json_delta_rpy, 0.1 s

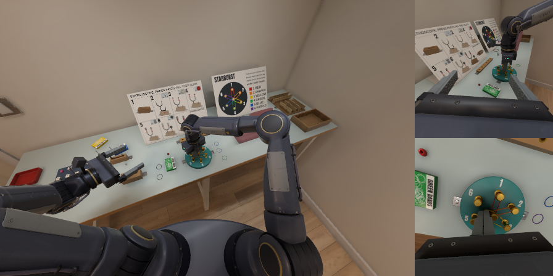R 487 63 42, 0 -1 -100, 64 -77 1, 0. L 367 300 204, 77 -59 -24, -63 -77 -12, 110. Base. Camera 51 0 673, 66 0 -75, -1 -100 0

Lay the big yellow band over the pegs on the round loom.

{"right": {"position": {"x": -2.1, "y": -2.7, "z": -0.8}, "rotation": {"roll": 0.0, "pitch": -0.1, "yaw": 8.4}, "grip": 0.03}}
